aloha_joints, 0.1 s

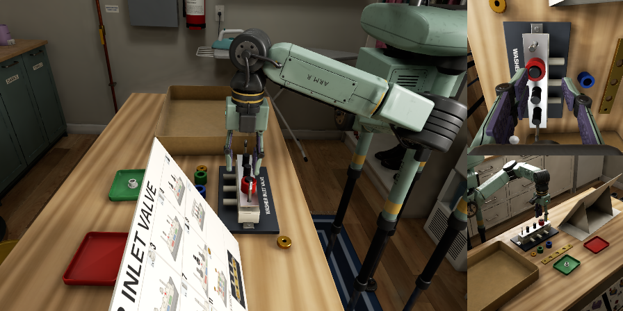R joints -92 109 70 101 67 105 74, 590 276 1017, 1 0 -100, 100 0 1, 46. Torso joints 611. Base. Camera 638 844 1383, -4 -85 -52, -100 2 4
[-1.600, 1.898, 1.219, 1.765, 1.174, 1.828, 1.292, 0.39, 0.611, 0.000, 0.000, 0.000]

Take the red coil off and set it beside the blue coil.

[-1.641, 1.883, 1.214, 1.795, 1.176, 1.832, 1.305, 0.39, 0.611, 0.000, 0.000, 0.000]
